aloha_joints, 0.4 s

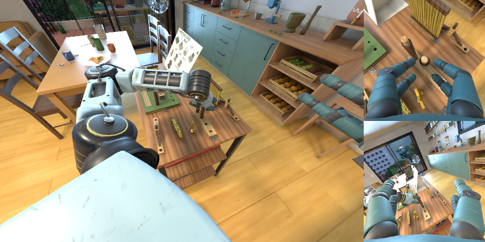R joints 40 25 -23 139 50 -63 128, 440 5 386, 58 81 -7, 73 -56 -38, 112, tips 19 -66 131, 19 66 131, -19 66 131, -19 -66 131. L joints 64 78 -65 133 -128 87 -10, 464 326 141, 51 25 -82, 44 -90 0, 34, tips 18 25 131, 19 -25 131, -19 -25 131, -19 25 131. Torso joints 645. Base. Head 49 50. Camera 103 59 540, 42 49 -77, 76 -65 0
[1.111, 1.363, -1.127, 2.329, -2.240, 1.523, -0.169, 0.30, 0.018, 0.025, 0.131, 0.019, -0.025, 0.131, -0.019, -0.025, 0.131, -0.019, 0.025, 0.131, 0.690, 0.441, -0.402, 2.430, 0.869, -1.107, 2.239, 1.00, 0.019, -0.066, 0.131, 0.019, 0.066, 0.131, -0.019, 0.066, 0.131, -0.019, -0.066, 0.131, 0.645, 0.000, 0.000, 0.000, 0.861, 0.874]

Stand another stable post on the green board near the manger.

[1.077, 1.362, -1.151, 2.325, -2.286, 1.489, -0.150, 0.15, 0.018, 0.017, 0.131, 0.019, -0.016, 0.131, -0.019, -0.017, 0.131, -0.019, 0.017, 0.131, 0.690, 0.441, -0.402, 2.430, 0.869, -1.106, 2.239, 1.00, 0.019, -0.066, 0.131, 0.019, 0.066, 0.131, -0.019, 0.066, 0.131, -0.019, -0.066, 0.131, 0.645, 0.000, 0.000, 0.000, 0.860, 0.874]
